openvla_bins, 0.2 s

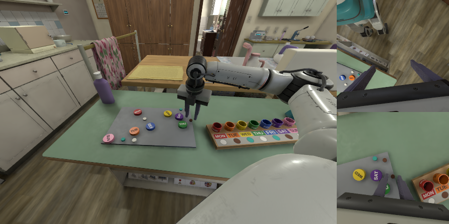R 117 19 569, 9 64 76, 89 29 -35, 33. L -392 113 145, 0 77 64, -85 34 -40, 128. Head -32 40. Camera 1363, 0 -77 -64

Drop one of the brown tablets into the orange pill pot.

128 132 131 128 128 128 60 128 128 128 128 128 128 255 128 128
